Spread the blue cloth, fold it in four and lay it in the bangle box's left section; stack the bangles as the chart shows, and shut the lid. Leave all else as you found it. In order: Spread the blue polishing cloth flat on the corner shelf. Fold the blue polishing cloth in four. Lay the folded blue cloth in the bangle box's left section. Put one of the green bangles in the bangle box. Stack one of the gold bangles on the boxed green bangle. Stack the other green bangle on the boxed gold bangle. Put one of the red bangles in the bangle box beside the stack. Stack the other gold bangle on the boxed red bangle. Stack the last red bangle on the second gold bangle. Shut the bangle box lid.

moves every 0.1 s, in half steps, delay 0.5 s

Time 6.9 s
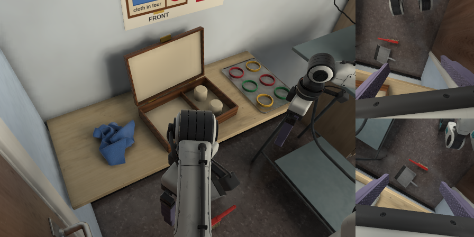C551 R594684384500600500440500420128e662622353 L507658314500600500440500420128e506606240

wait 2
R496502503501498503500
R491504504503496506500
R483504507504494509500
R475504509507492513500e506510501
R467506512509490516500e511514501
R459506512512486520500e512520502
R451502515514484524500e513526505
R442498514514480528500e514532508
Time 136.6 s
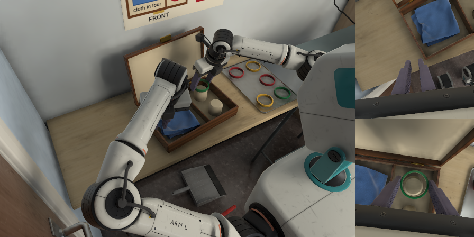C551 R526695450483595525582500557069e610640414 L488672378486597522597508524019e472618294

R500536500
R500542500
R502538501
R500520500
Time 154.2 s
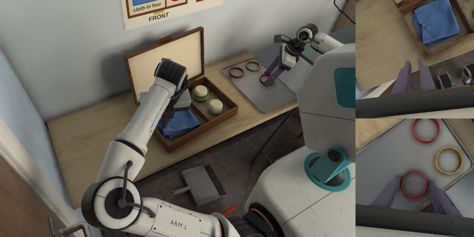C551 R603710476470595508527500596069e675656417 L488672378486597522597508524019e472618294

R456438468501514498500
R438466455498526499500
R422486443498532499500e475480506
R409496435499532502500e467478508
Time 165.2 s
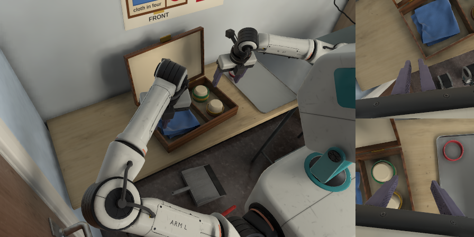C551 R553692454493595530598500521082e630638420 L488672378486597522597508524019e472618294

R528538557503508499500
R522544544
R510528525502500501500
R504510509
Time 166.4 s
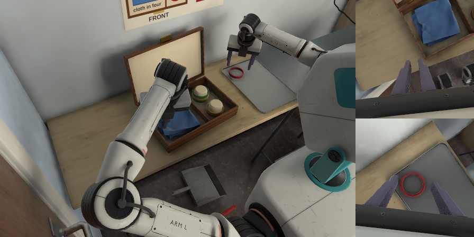C551 R573702489508595530596500473082e624645421 L488672378486597522597508524019e472618294

R500500500
hold
hold
R500496500
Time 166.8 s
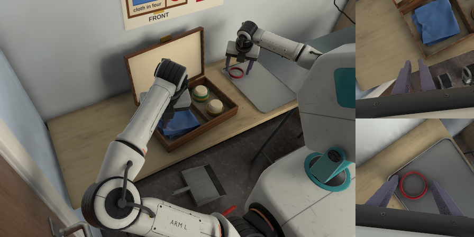C551 R572708489508595530596500473082e625649422 L488672378486597522597508524019e472618294

R500472500500500500493
R498446499500500500504
R492424486
R484420472500498500500
R474440454500480500500
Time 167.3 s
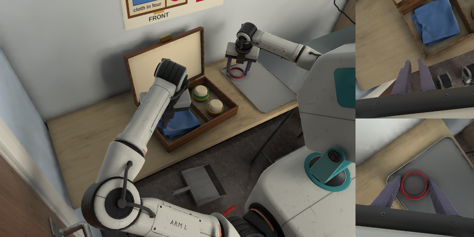C551 R572710489508595530596500473069e625649422 L488672378486597522597508524019e472618294

R465470439500462500500
R454490418498452499500
R443498397498448499500e531486500
R438502387498446499500
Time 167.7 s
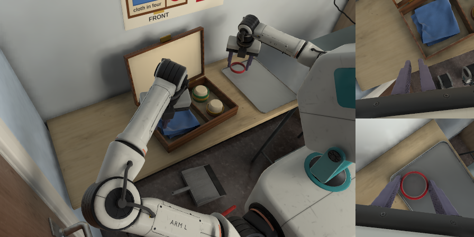C551 R572700488508595530596500473069e624644420 L488672378486597521597508524019e472618294

R437504384497444501500
R441504389497446501500
R445504398497452501500
R452506414497462501500
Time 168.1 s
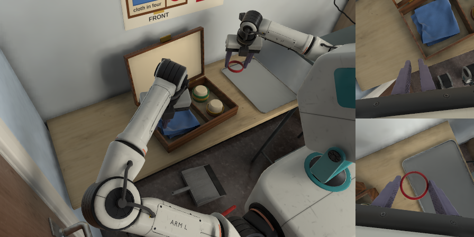C551 R564691475501595532600500497069e630639420 L488672379486597521597508524019e472618294

R461510429500472500500
R470514442500486500500
R475516452
R484512472
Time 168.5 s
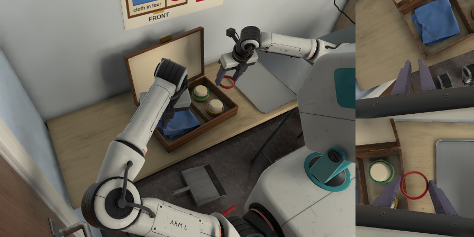C551 R551692450489595530593499538069e632637420 L488672378486597521597508524019e472618294

hold
hold
hold
hold
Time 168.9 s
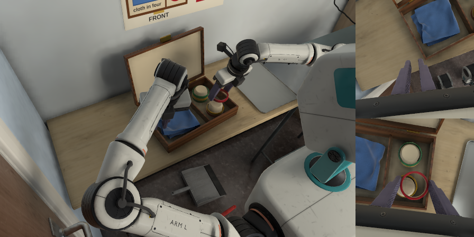C551 R542694434483595526583499556069e628638419 L488672378486597521597508524019e472618294

hold
R498514499
R494528499
R496536500
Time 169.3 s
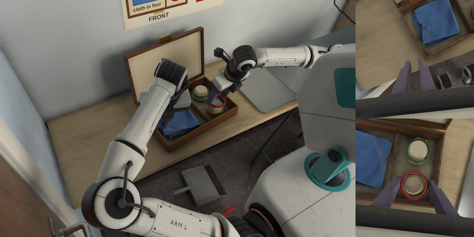C551 R540695430483595526583500556069e626638419 L488672378486597522597508524019e472618294

R498536499499498502510
R500522500499498502508
R500508500500500500500
hold
R500496500 L497500498
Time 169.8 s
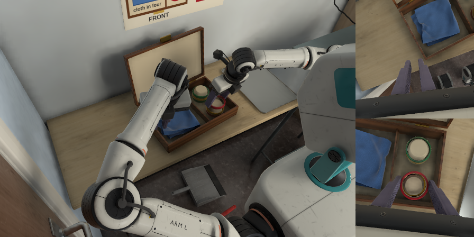C551 R540698430483595526583500556069e626639419 L488672378486597522597508524019e472618294

R500476500 L488500485
R498452499500500500489 L477500472
R490432501505500503500 L468500464
R480420506510500506500e492458483 L465500462
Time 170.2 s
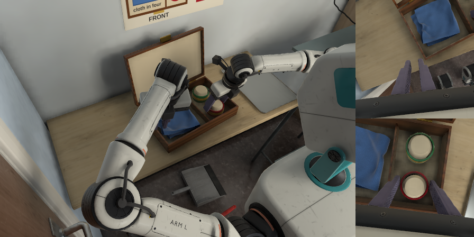C551 R539703430482595526582500557079e626642420 L488672378486597522597508524019e472618294

R465410511519500512500e488452478 L464500459
R449402514525500517500 L466500460
R441398516530500521500 L470500465
R437396518531500522500 L476500474
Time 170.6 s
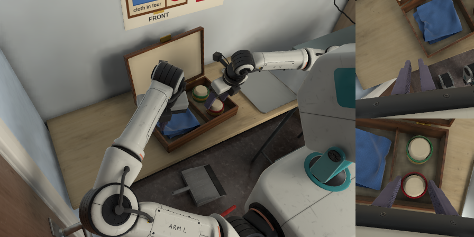C551 R539698430482595526582500557066e626639419 L485672375486597522597508524019e471620291

R436394520533500523500 L486500484
R434396523535500524500
R432408531533500523500
R428422540530500521500 L500500500
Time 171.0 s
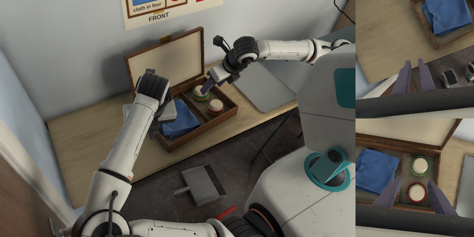C551 R532678432474589537582500557066e623630415 L477672367486597522597508524019e468626282

R424438552521500515500
R422454558514500511500
R434474554511500509500
R451486545510498506500
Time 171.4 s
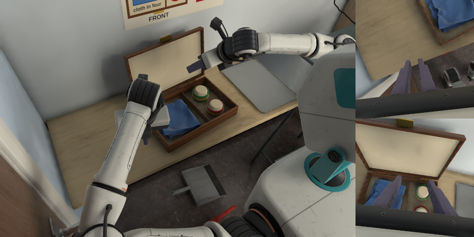C551 R518655436461572557582500557066e617622409 L474672363486597522597508524019e467628278

R474494527
R492500509
hold
hold
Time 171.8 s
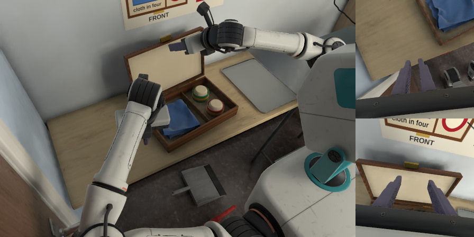C551 R501641447454557568583500556066e605622402 L474672363486597522597509524019e467628279

hold
hold
R491510511
R484518523
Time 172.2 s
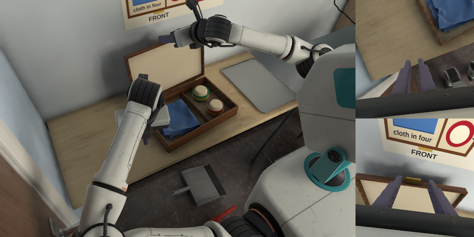C551 R495639453452553570582500557066e599624400 L474672363486597522597508524019e467628279

R480524525
R484520523
R490510513
hold
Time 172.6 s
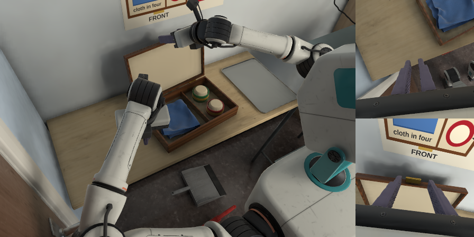C551 R495639453452553570582500557066e600624400 L474672363486597522597508524019e467628279

hold
R500500500499500502470
hold
hold
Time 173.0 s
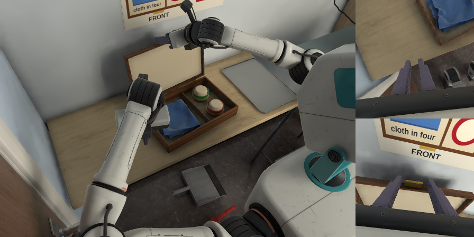C551 R491644458452553570582500557066e595628399 L474672363486597522597508524019e467628279

hold
hold
hold
hold
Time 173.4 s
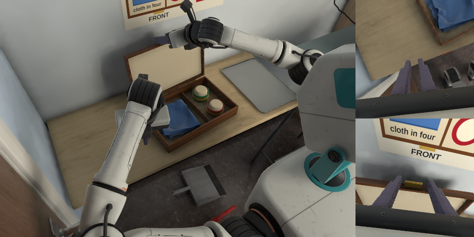C551 R491644458452553570582500557066e595628399 L474672363486597522597508524019e467628279

hold
R518496483500502500490
R532494459502502501500
R546494441
R550500434
R551506433498500499500
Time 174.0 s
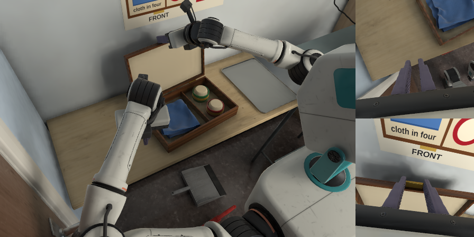C551 R490644458451553569582500557044e595628399 L474672363486597522597508524019e467628279

R551514433e546472509
R551520433498500499500
R550528434498502499500
R548534438
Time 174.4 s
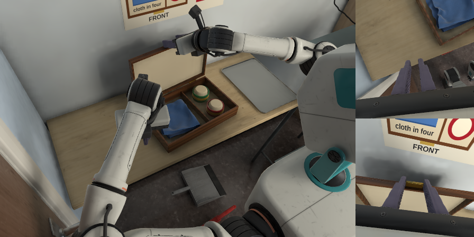C551 R497643448451551571582500557044e603624402 L474672363486597522597508524019e467628279

R547542439498500499500
R544548443500500500500
R542554446
R538558450498502499500
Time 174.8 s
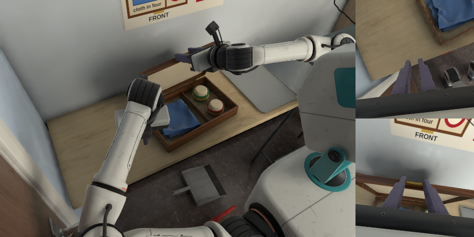C551 R508646433451550571582500557044e613618405 L474672363486597522597508524019e467628278

R535564454
R532570459e490508501
R530574462500500500500
R527576467
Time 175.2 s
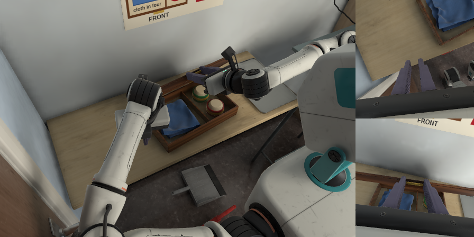C551 R517654419450548572582500557044e617617406 L474672363486597522597508524019e467628278

R524578472
R519578477500500500500
R516572482e466528498
R512556488e473520495
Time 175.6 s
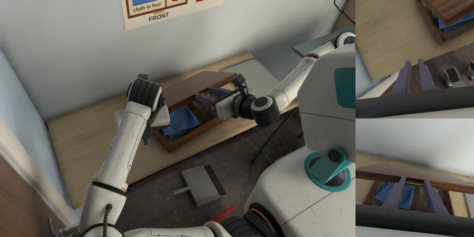C551 R524668409450548572582500557044e616618406 L474672363486597522597508524019e467628278

R509542494
R506534494500500500500
R506532494
R505530496
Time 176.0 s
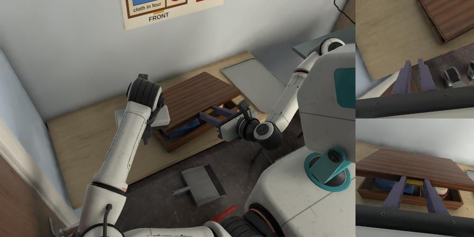C551 R529684403450547572582500557044e609624406 L474672363486597522597508524019e467628279

R505526496
R505516496
hold
hold
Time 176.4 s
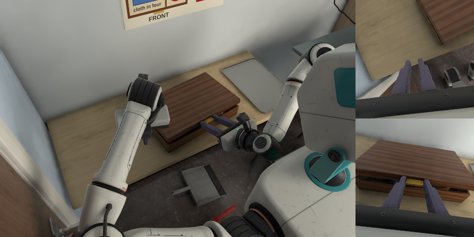C551 R530693401449547573582500557044e604628406 L474672363486597522597508524019e467628279

R505504496498502499510
hold
hold
hold
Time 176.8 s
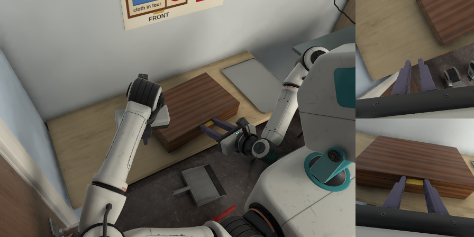C551 R530697401449546573582500557044e602631406 L474672363486597522597508524019e467628279

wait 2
R506492494
R518474478
R533458480497500498526
R547456500489500491500e564466518
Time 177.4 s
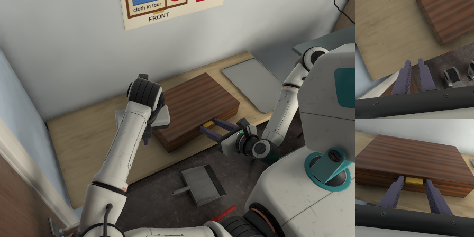C551 R531698400450546573583500556054e602631406 L474672363486597522597508524019e467628279

R554452526482500487500e602466532
R562448540479500485500e629476539
R568444549477500484500e640488532
R568446549477500484500e635496522
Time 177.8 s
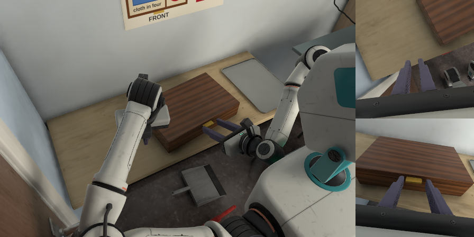C551 R534694397450547573582500557054e602629405 L474672363486597522597508524019e467628279

R559452541480500487500
R546462533485500491500
R530476521491500492500
R513490510
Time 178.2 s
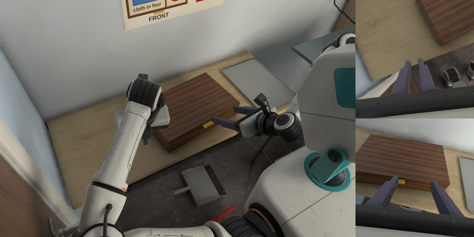C551 R546683403455561565582500557080e622623411 L474672363486597522597508524019e467628278

hold
R499500502500502500500
hold
hold
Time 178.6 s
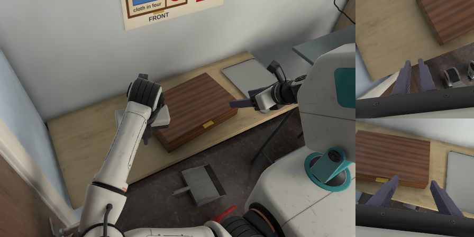C551 R558673412461573555582501557080e647624414 L474672363486597522597508524019e467628278

hold
hold
hold
hold
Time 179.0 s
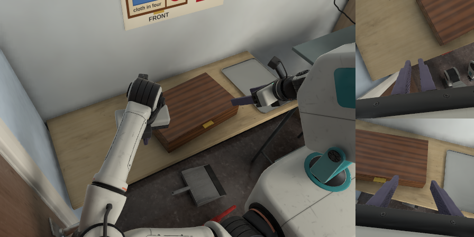C551 R559673412462574555582500557080e649624414 L474672363486597522597508524019e467628278

hold
hold
hold
hold
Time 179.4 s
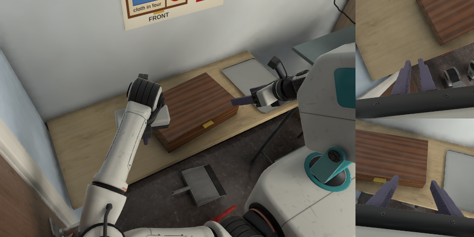C551 R559673412462574555582500557080e649624414 L474672363486597522597508524019e467628279

hold
hold
hold
hold
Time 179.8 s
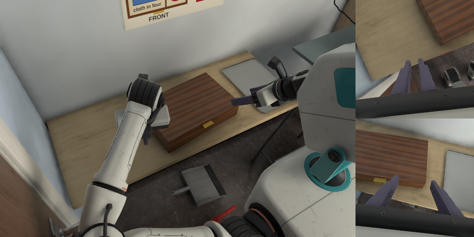C551 R559673412462574555582500557080e649624414 L474672363486597522597508524019e467628279

done
